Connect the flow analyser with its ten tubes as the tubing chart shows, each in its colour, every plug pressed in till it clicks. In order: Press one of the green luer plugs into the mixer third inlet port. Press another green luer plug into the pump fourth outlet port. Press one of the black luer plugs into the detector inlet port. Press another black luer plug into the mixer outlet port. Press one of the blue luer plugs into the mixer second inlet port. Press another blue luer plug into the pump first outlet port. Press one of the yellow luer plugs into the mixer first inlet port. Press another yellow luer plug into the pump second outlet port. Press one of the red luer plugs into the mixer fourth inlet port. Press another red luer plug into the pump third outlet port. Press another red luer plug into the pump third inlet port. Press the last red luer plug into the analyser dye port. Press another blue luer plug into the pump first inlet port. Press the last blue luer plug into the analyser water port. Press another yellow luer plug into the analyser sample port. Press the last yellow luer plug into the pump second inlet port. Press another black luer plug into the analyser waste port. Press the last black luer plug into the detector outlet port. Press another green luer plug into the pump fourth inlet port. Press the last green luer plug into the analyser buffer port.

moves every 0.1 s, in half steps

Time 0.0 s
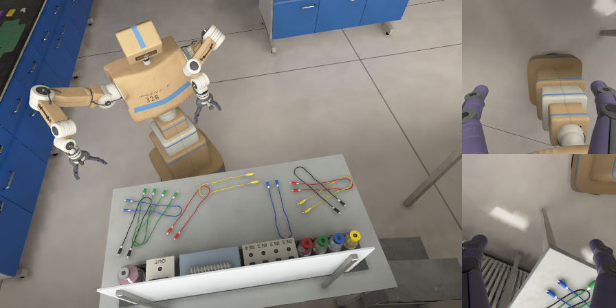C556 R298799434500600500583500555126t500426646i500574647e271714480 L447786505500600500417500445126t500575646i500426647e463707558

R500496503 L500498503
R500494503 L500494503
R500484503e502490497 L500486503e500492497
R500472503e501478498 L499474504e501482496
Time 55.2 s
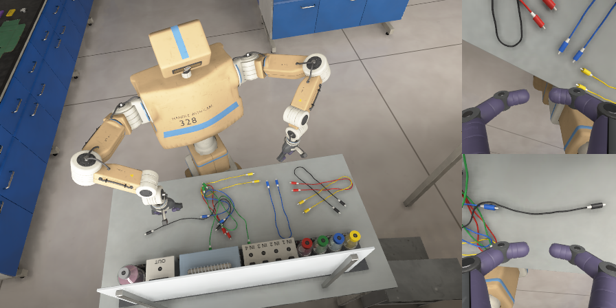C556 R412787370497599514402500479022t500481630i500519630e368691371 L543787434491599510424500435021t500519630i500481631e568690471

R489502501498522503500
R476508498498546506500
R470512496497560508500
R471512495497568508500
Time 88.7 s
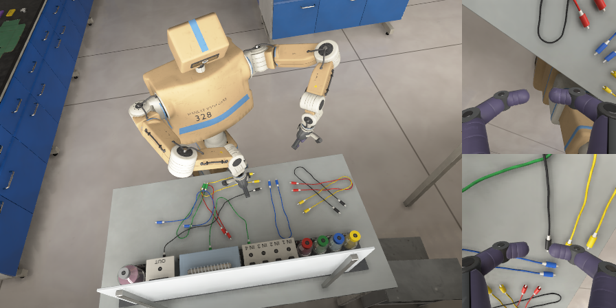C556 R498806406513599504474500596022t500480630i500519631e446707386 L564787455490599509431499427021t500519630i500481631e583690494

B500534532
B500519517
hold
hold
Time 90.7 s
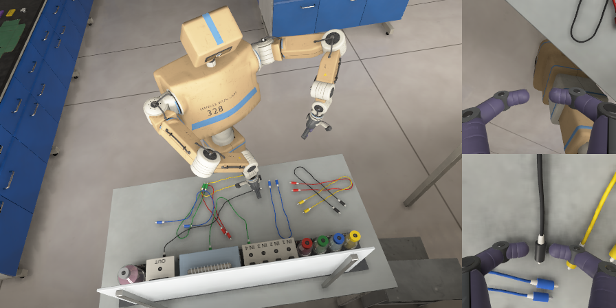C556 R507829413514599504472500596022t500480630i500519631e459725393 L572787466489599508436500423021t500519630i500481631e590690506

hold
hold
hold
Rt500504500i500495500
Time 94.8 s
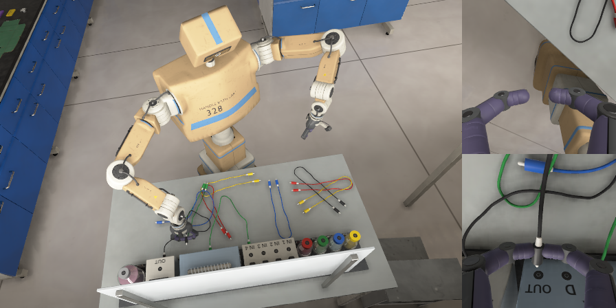C556 R427815346502599487599500513006t500488629i500510629e387713375 L572787466489599508436500423021t500519630i500481631e590689506

R508528455
R506514477
R502502494
hold
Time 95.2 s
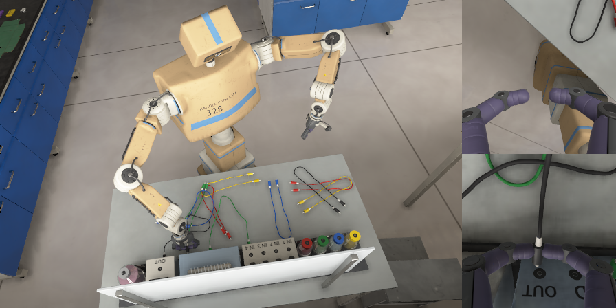C556 R428820339502599487599500513006t500488629i500510629e392716374 L572787466489599509436500423021t500519630i500481631e590689506

R500496503497500500500
hold
hold
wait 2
R502496504
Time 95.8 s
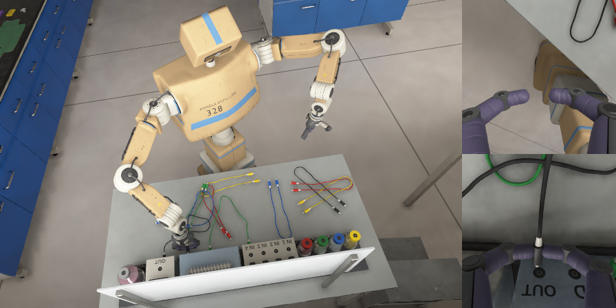C556 R428820339502599486599500513006t500488629i500510629e392716374 L572787466489599509436500423021t500519630i500481631e590689506

hold
hold
hold
R502498494503498500500
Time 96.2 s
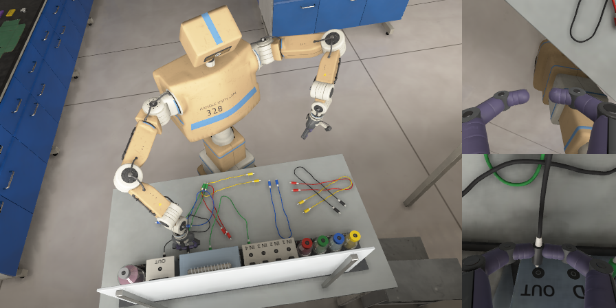C556 R428820339502599486599500514006t500488629i500510629e392716374 L572787466489599509436500423021t500519630i500481631e590689506

R506498487
R506498487503498500500
R505496491
R501496493
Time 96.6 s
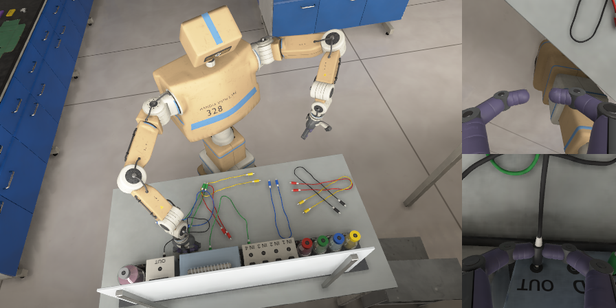C556 R429820336502599488599500515006t500488629i500510629e395716374 L572787466489599509436500423021t500519630i500481631e590689506

R501496493
R502496488
R502496484
R502496481497500500500
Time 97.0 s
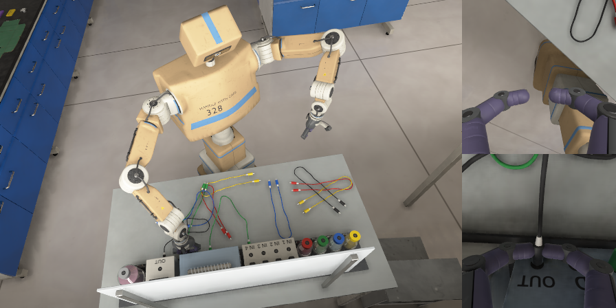C556 R429820335502599489599500515006t500488629i500510629e397717373 L572787466489599508436500423021t500519630i500481631e590689506

R503496480
hold
hold
R502496494
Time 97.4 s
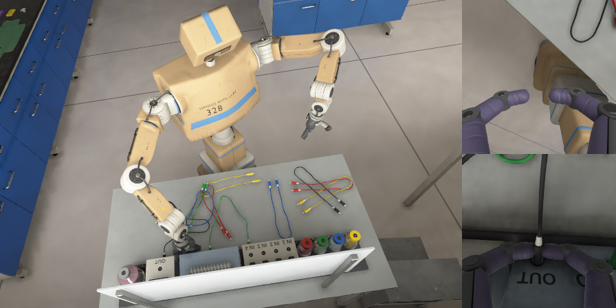C556 R429820333501599488599500515006t500488628i500510629e398717373 L572787466489599508436500423021t500519630i500481631e590689505

R501496496
R502496497
hold
hold
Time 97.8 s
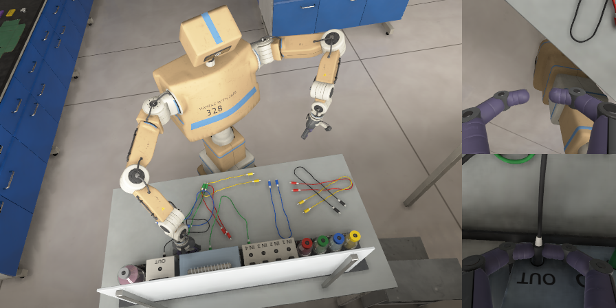C556 R430820333502599488599500515006t500488629i500510629e398717373 L572787466489599509436500423021t500519630i500481631e590689505

R500496503
R499496507
R499496507
hold
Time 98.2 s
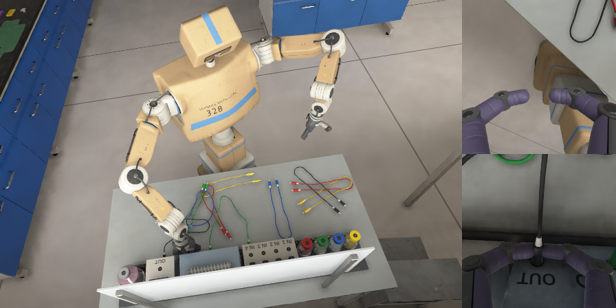C556 R430820334502599487599500515006t500488629i500510629e397717373 L572787466489599509436500423021t500519630i500481631e590689506

hold
R502496504t500510494i500484490
R502496501t500500499i500499500
Rt500498500i500501500
Rt500496500i500504500
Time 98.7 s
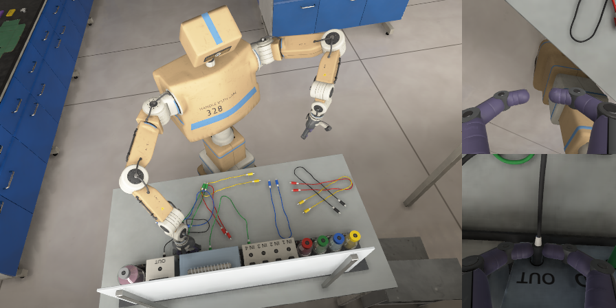C556 R430820334502599488599500515009t500485629i500511630e397717373 L572787466489599508436500423021t500519630i500481631e590689506

Rt500494501i500507500
R499498502t500494501i500508500
Rt500497501i500506501
R498494506i500503501
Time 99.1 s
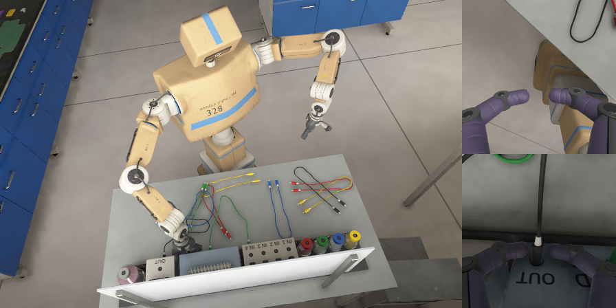C556 R430820333502599488599500515023t500479630i500518630e397717373 L572787466489599509436500423021t500519630i500481631e590689506

R496480517t500501500
R496464530
R497458536
R496456537500502500500
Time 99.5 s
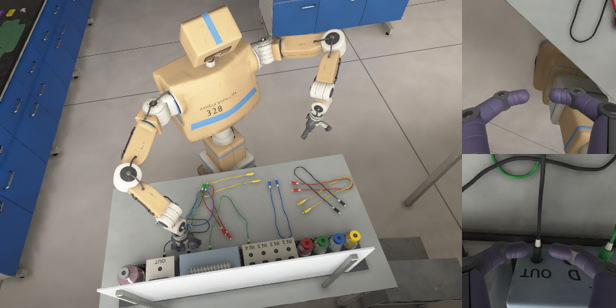C556 R429814338502599487599500515023t500480630i500519631e391713374 L572787466489599509436500423021t500519630i500481631e590689506

R495450545503518500500e475472506
R493444551506538499500e482470503
R487450551504556501500
R480460548504570501500
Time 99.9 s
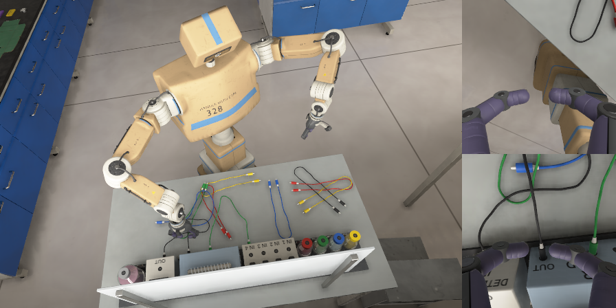C556 R427803348499599488599499489023t500480630i500519631e385708376 L572787466489599509436500423021t500519630i500481631e590689506

R470478540504576501500
R464490535504576501500
R461502530502574501500
R456508526500576503500
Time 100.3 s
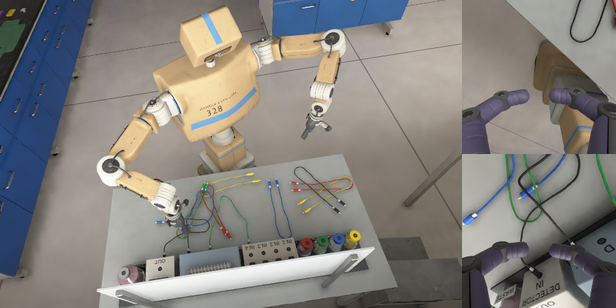C556 R420801356493599492578500438023t500480630i500519631e380708378 L572787466489599509436500423021t500519630i500481631e590689506

R454512525499576504500
R452516525498572503500
R451516523498560503500
R458514520498544503500
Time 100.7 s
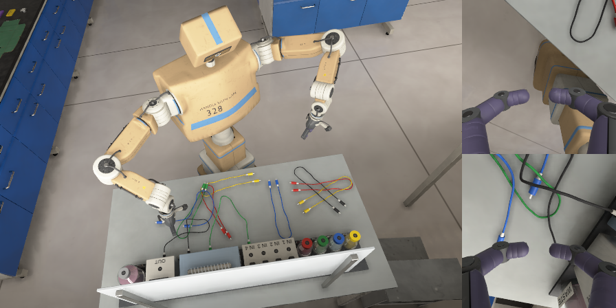C556 R409805360488599496537500407023t500480630i500519631e374711381 L572787466489599509436500423021t500519630i500481631e590689506

R474508513498526503500
R492500507
hold
hold
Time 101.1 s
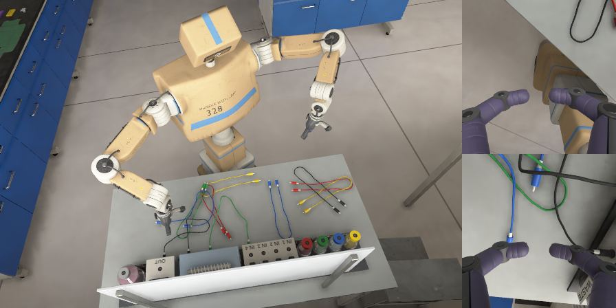C556 R406806362486599496526500403023t500480630i500519631e373711382 L572787466489599509436500423021t500519630i500481631e590689506

hold
hold
B500500495
B500501481
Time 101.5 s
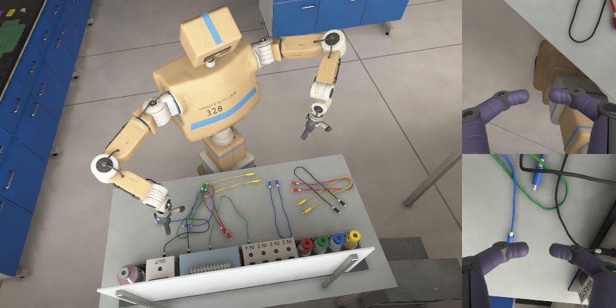C556 R404806363486599496525500403023t500480630i500519631e372711382 L572787464490599509435500424021t500519630i500481631e590689505

B500501464
B501500454
B501500453
B501501461
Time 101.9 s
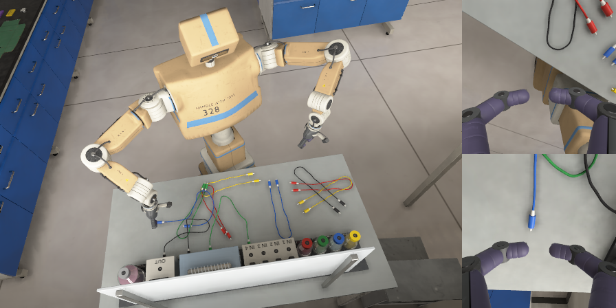C556 R388806371486599498512500401023t500480630i500519631e360711394 L567787450491599510425500434021t500519630i500481631e591689489

B500501478
R502496504500500500500
hold
hold
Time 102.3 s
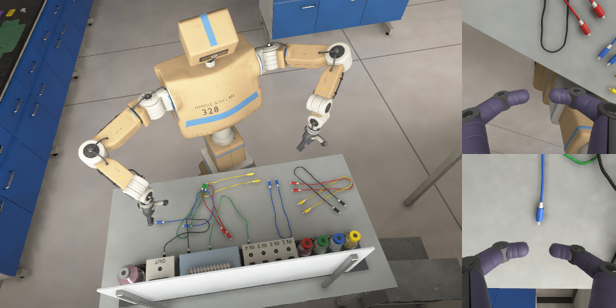C556 R386806374486599499510500400023t500480630i500519631e356711399 L567787448491599510424500435021t500519630i500481631e591689484

hold
R503518502500502500500
R508542503500504500500
R509560502500508500500
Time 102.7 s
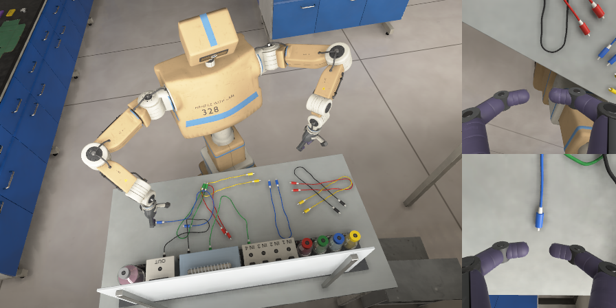C556 R387813373486599499507500400023t500480630i500519631e358713397 L567787448491599510424500435021t500519630i500481631e591689484

R510566503498508499500
R508554503498506499500
R506538502
R503528502
